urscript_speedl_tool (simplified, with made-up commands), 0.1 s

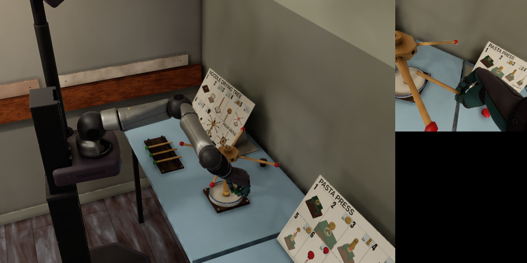R 139 1130 1315, -4 98 17, 98 0 21, 7, tips 15 36 125, 21 56 127, 4 60 125, -12 50 118, -28 66 109. Base. Camera 2115, 0 55 83, 100 0 0

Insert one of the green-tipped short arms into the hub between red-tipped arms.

speedl(in_tool([0.057, 0.171, -0.057, 0.09, 0.05, -0.51]), a=5)
rq_move(255)
set_thumb([0.000, 0.000, 0.000])
set_index([0.000, 0.000, 0.000])
set_middle([0.000, 0.000, 0.000])
set_ring([0.000, 0.000, 0.000])
set_little([0.000, 0.000, 0.000])
set_base([0.000, 0.000, 0.00])
